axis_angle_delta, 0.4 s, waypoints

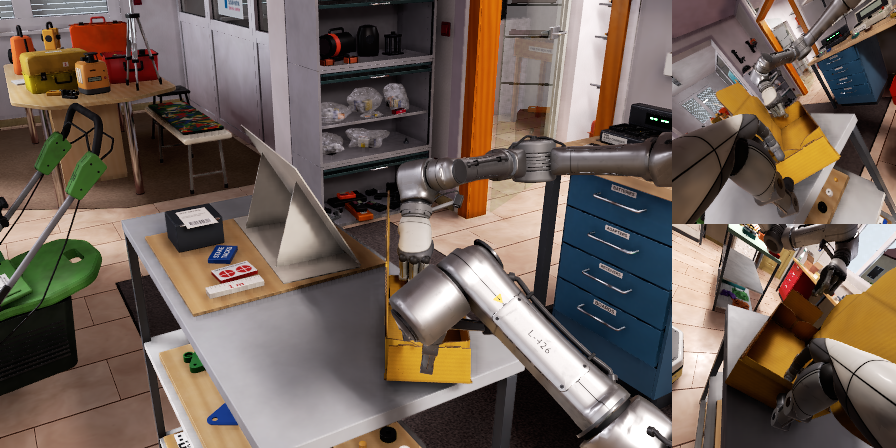R 658 -135 43, 1 0 -100, 6 100 0, 0, tips 18 39 120, 20 61 121, 7 49 67, -11 46 60. L 646 198 116, 1 -24 -97, -10 96 -24, 15, tips 16 -29 122, 18 -73 123, 7 -47 80, -11 -44 71. Base. Camera 664 1046 692, 13 -91 -39, -99 -13 -2

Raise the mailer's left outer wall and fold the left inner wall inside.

right position: -0.1 0.1 -0.7; rotation: -0.21 0.96 0.16 0.3; thumb: 0.2 2.4 -0.9; index: 0.4 -1.9 -1.4; middle: 0.0 0.0 0.0; ring: 0.0 0.0 0.0
left position: -0.4 0.4 -5.2; rotation: -1.00 -0.02 0.05 14.5; gripper: 1.0; thumb: 0.0 -0.2 0.0; index: 0.0 0.2 0.0; middle: 0.0 -0.1 0.0; ring: 0.0 0.0 0.1
base: 0.0 0.0 0.0
